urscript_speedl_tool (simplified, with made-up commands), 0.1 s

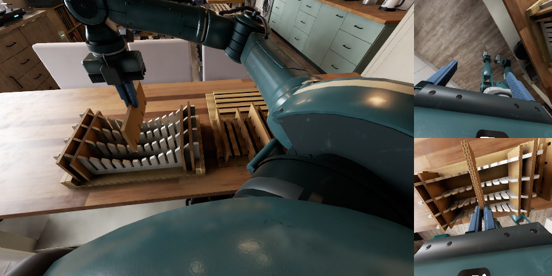R -200 264 356, 1 100 0, 99 -1 12, 7. L -376 173 -50, 0 100 0, 70 0 72, 110. Base. Head -46 49. Camera 467, 0 75 66, 100 0 0

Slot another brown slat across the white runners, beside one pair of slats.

right: speedl(in_tool([-0.009, -0.235, 0.016, 0.00, 0.00, 0.00]), a=5)
right: rq_move(255)
left: speedl(in_tool([0.000, 0.000, 0.000, 0.00, 0.00, 0.00]), a=5)
left: rq_move(0)
set_base([0.000, 0.000, 0.00])
set_head([0.00, 0.00])
